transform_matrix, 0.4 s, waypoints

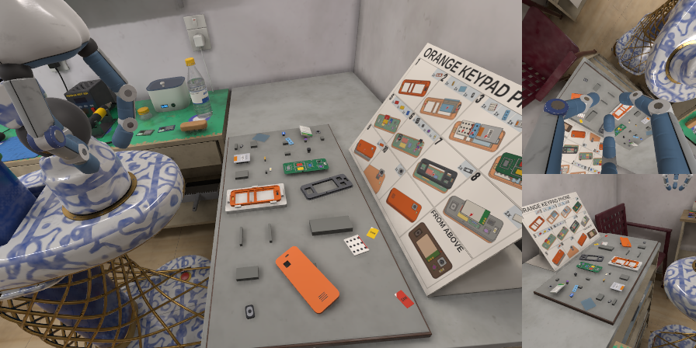R 231 -243 321, 0 0 -100, 0 100 0, 34, tips 0 -25 146, 22 13 147, -22 13 147. Base. Camera 373 -513 453, 8 77 -63, 97 -21 -12
matrix: -1.000 0.000 0.000 0.231 0.000 1.000 0.000 -0.243 0.000 0.000 -1.000 0.321; gripper: 0.034; thumb: 0.000 -0.025 0.146; index: 0.022 0.013 0.147; middle: -0.022 0.013 0.147
base: 0.000 0.000 0.000

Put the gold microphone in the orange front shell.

matrix: -1.000 0.025 0.000 0.238 0.025 1.000 0.000 -0.232 0.000 0.000 -1.000 0.317; gripper: 0.048; thumb: 0.000 -0.032 0.133; index: 0.027 0.015 0.132; middle: -0.027 0.015 0.132
